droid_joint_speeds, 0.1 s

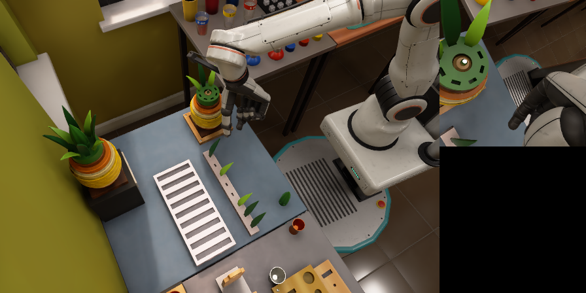R joints 19 14 100 -29 98 100, 524 -131 160, 31 40 -87, -83 -34 -45, 23, tips 22 36 176, 22 98 178, 9 62 105, -14 57 93, -30 56 85. Torso joints 461. Base. Camera 793 313 982, -22 -43 -88, -92 39 4

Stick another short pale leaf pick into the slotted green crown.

[-0.14, -0.02, 0.41, 0.62, -0.65, 0.92, 0.84, 0.000, 0.000, 0.000, 0.000, 0.000, 0.000, 0.000, 0.000, 0.000, 0.000, 0.000, 0.000, 0.000, 0.000, 0.000, 0.000, 0.000, 0.000, 0.00]
